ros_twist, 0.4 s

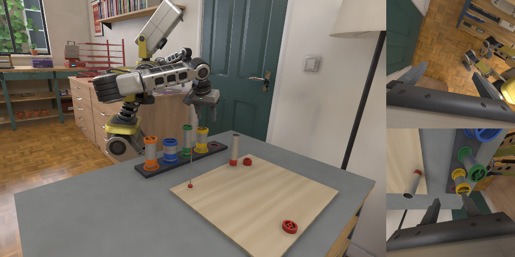R 302 -386 192, 24 36 -90, -83 55 0, 52. L 299 295 226, 11 -13 -98, -74 -68 0, 110. Base. Camera 145 -1204 427, 12 94 -32, 99 -11 4

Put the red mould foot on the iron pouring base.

right_twist: {linear: {x: 0.123, y: -0.042, z: -0.012}, angular: {x: -0.34, y: 0.29, z: -0.52}}
right_gripper: {position: 0.052}
left_twist: {linear: {x: 0.000, y: 0.000, z: 0.000}, angular: {x: 0.00, y: 0.00, z: 0.00}}
left_gripper: {position: 0.110}
cmd_vel: {linear: {x: 0.000, y: 0.000}, angular: {z: 0.000}}
